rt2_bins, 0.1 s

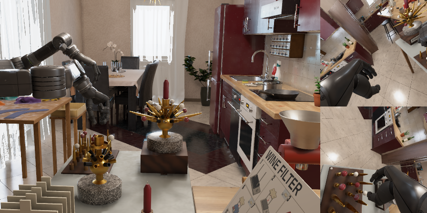R 505 39 1060, 9 -36 -93, 81 57 -14, 28, tips 15 25 124, 24 68 126, 7 68 125, -10 40 66, -22 39 60. L 490 334 1183, 9 -2 -100, -98 18 -9, 26, tips 15 -26 125, 21 -67 125, 4 -67 125, -12 -67 122, -28 -70 109. Base. Camera 397 -1275 1391, 26 94 -20, 96 -26 2

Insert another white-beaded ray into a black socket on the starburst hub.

0 127 138 117 133 122 128 180 128 128 128 128 128 128 128 128 128 128 128 128 128 128 128 128 128 128 128 128 128 187 128 128 128 128 128 128 128 128 128 128 128 128 128 128 128 128 128 128
